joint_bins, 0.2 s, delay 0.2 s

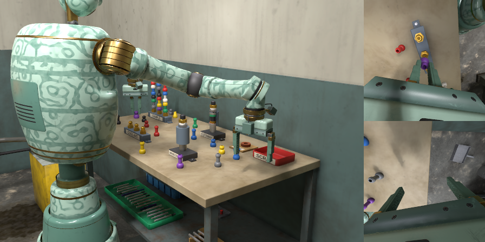R joints 73 15 92 93 72 117 33, 262 -635 942, 0 0 -100, 0 -100 0, 110. L joints 86 18 -93 111 113 -107 -7, 367 22 971, 0 0 -100, -72 70 0, 18. Torso joints 368. Base. Camera -742 -1181 1347, 74 62 -25, 64 -77 -1

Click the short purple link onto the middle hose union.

128 128 128 128 128 128 128 255 125 127 127 126 125 129 127 1 128 128 128 128
